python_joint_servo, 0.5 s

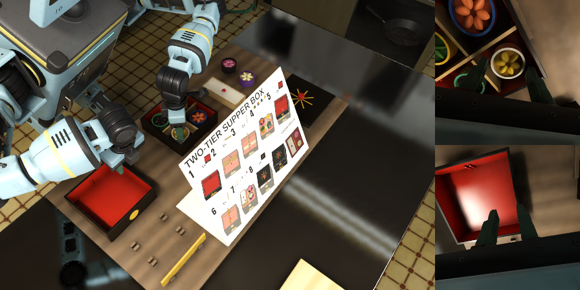R joints 131 53 -90 114 -71 98 -108, 430 -239 144, -18 3 -98, 17 99 0, 30. L joints 131 10 -101 97 -82 81 -60, 460 -17 74, 1 1 -100, 57 -82 -1, 61. Torso joints 348. Base. Camera 916 -600 1000, -28 51 -81, 88 48 0
right.servo_j([2.289, 0.925, -1.570, 1.993, -1.243, 1.711, -1.880])
right.gripper.move(0.030)
left.servo_j([2.285, 0.175, -1.755, 1.691, -1.428, 1.409, -1.045])
left.gripper.move(0.061)
torso.move(0.348)
base.move(0.000, 0.000, 0.000)

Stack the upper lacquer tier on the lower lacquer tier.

right.servo_j([2.275, 0.864, -1.572, 1.981, -1.257, 1.690, -1.827])
left.servo_j([2.360, 0.369, -1.709, 1.795, -1.360, 1.487, -1.302])
